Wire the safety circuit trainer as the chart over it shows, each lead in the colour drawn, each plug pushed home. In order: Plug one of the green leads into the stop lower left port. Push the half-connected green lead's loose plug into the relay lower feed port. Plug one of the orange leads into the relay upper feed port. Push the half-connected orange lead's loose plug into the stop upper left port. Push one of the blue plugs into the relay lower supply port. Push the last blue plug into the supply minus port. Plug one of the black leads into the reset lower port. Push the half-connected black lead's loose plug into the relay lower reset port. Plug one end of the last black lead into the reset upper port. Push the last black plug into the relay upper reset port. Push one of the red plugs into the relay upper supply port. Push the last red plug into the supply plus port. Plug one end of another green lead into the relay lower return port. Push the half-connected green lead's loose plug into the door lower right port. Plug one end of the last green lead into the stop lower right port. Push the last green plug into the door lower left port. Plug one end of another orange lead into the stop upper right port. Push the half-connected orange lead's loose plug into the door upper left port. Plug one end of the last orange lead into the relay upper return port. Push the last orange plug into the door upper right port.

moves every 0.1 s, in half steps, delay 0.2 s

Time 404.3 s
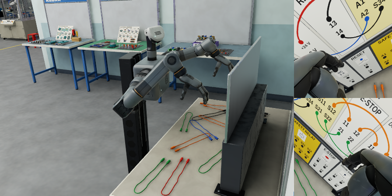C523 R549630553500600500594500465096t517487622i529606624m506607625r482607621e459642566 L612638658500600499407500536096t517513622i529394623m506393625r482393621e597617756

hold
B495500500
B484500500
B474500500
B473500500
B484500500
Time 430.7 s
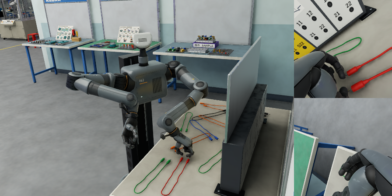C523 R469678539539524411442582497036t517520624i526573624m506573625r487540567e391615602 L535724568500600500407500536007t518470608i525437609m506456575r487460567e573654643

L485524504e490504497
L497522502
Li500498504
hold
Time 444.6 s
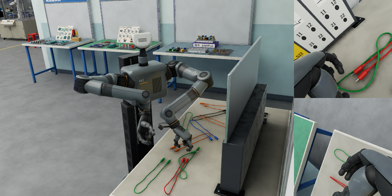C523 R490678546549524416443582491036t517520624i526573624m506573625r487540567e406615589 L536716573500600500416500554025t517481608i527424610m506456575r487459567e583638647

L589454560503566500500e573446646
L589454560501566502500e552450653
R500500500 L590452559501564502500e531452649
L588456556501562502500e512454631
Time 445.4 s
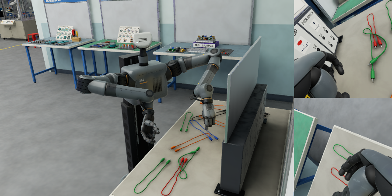C523 R495678548551524418443582489036t517520624i526573624m506573625r487540567e409615587 L576695600500600500501500600024t517481608i526426609m506456575r487459567e607616703

L565468540503546500500
L569466542503548500500e498510530
L568464543501550502500
L560468540502546503500
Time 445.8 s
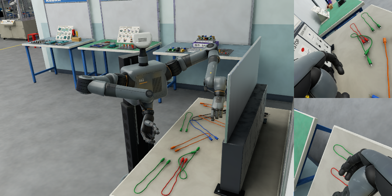C523 R495678548551524418443582489036t517520624i526573624m506573625r487540567e409615587 L590687608501600500535500594024t517481608i526426609m506456575r487459567e604611715

L544472529502536503500
L522484515504520502500
L508494504
hold
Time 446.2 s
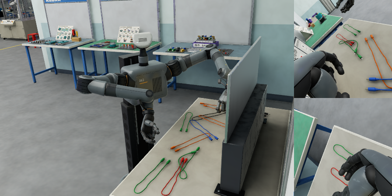C523 R495678548551524418443582489036t517520624i526573624m506573625r487540567e409615587 L603681616500600499563501578024t517481608i526426609m506456575r487459567e604613719

hold
L498500501500500500500
B500500495
L500500500 B500500487
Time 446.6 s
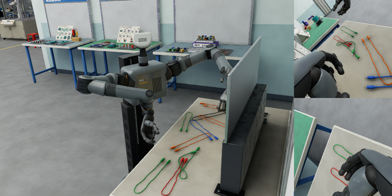C523 R495678548551524418443582489036t517520624i526573624m506573625r487540567e409615587 L604680617500600500565500576024t517481608i526426609m506456575r487459567e604613718

B500500475
L498500497 B500500465
R496500498 B500500456
B500500449
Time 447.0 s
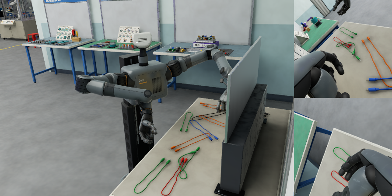C523 R491678547549524416443582491036t517520624i526573624m506573625r487540567e405615589 L601680613500600500568500574024t517481608i526426609m506456575r487459567e605613714

B500500441
R498500501 L497500500 B500500435
B500500429
B500500424
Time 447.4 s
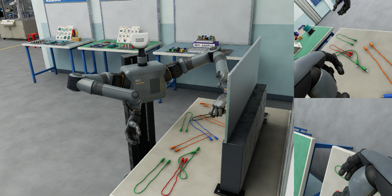C523 R472678547538524411442582498036t517520624i526573624m506573625r487540567e390615602 L590680598500600500576500565024t517481608i526426609m506456575r487459567e607613695

R496500501 B500500420
B500500418
L500498500 B500500417
B500500417
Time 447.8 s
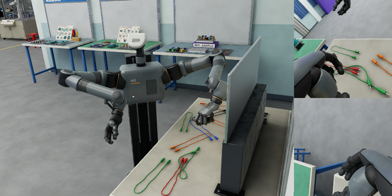C523 R436678553515524404443582512036t517520624i526573624m506573625r487540567e372615623 L563680574500600500590500544024t517481608i526426609m506456575r487459567e603613667

B500500418
B500500421
B500500424
B500500429
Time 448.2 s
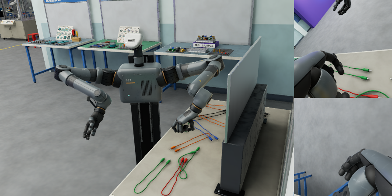C523 R402678568491524403448582525036t517520624i526573624m506573625r487540567e357615652 L531680557500600500598500521024t517481608i526426609m506456575r487459567e593613637

R503500500 B500500435
B500500441
B500500449
L503500500 B500500457
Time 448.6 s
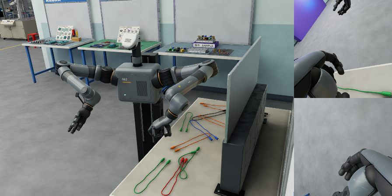C523 R377678587471524407455582536036t517520624i526573624m506573625r487540567e351615678 L500680549500600500600500500024t517481608i526426609m506456575r487459567e578613614

R502498499 B500500467
B500500477
L503500500 B500500487
R503500498 L504500499 B501500495
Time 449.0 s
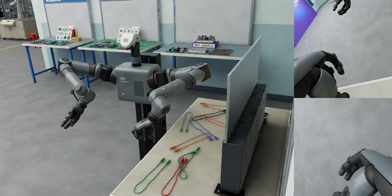C523 R364678601459524412460582541036t517520624i526573624m506573625r487540567e350615695 L481680548500600500599500487024t517481608i526426609m506456575r487459567e566613602

B508500500
B520500501
B534500501
L494506492 B545500500
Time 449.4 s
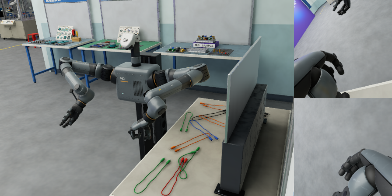C523 R362678603457524413461582542036t517520624i526573624m506573625r487540567e350615697 L477680547500600500599500484024t517481608i526426609m506456575r487459567e563613599

B553500500
B559500501
B563500501
B564500501
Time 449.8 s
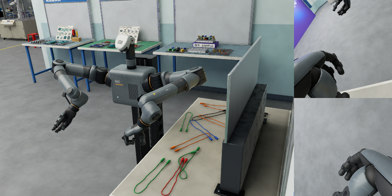C523 R353678587457524413461582542036t517520624i526573624m506573625r487540567e341615681 L469680531500600500599500484024t517481608i526426609m506456575r487459567e555613583

B562500500
B557500500
B550500500
B539500500
